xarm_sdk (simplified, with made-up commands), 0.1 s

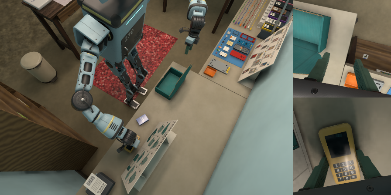R 410 -567 18, -1 0 -100, -100 -2 1, 56. L 434 160 192, 4 -21 -98, 8 98 -20, 50. Base. Camera 598 -639 1120, -23 33 -92, 86 52 -3
right.set_servo_cartesian([409.5, -566.6, 17.7, 179.1, 0.0, -89.0])
right.set_gripper_position(436)
left.set_servo_cartesian([433.6, 160.0, 192.4, -168.2, 3.1, 176.0])
left.set_gripper_position(384)
base.move(0.0, 0.0, 0.0)

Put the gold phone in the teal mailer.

right.set_servo_cartesian([409.6, -566.6, 17.7, 179.1, 0.0, -89.0])
right.set_gripper_position(351)
left.set_servo_cartesian([433.4, 160.0, 192.5, -168.2, 3.1, 176.0])
base.move(0.0, 0.1, 0.0)
